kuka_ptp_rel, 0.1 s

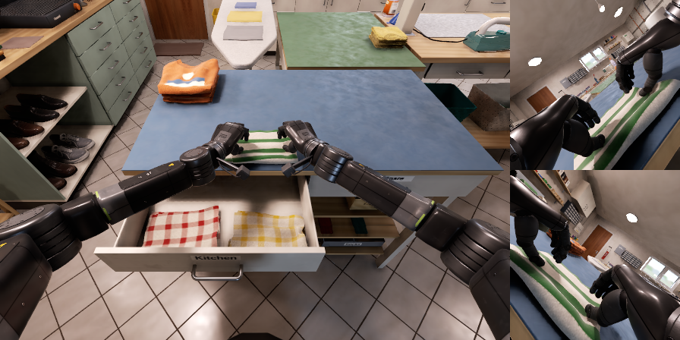R joints 52 31 -64 82 -1 -24 61, 662 -91 887, 57 24 -79, 72 30 62, 20, tips 15 29 124, 21 65 125, 4 64 125, -12 65 122, -27 67 109. L joints 58 27 -74 82 -8 -30 74, 652 38 887, 57 -24 -79, -72 31 -62, 20, tips 15 -29 125, 21 -64 125, 4 -64 125, -13 -65 122, -28 -67 110. Torso joints 298. Base. Head 0 46. Camera 91 0 1387, 67 0 -74, 0 -100 0

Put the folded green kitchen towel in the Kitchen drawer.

R: PTP_REL {A1 -0.82, A2 0.53, A3 0.46, A4 1.61, A5 -0.38, A6 -0.82, A7 -0.01}
R: GRIP(27.6)
L: PTP_REL {A1 -0.50, A2 0.79, A3 0.12, A4 1.93, A5 -0.15, A6 -1.06, A7 -0.05}
L: GRIP(29.3)
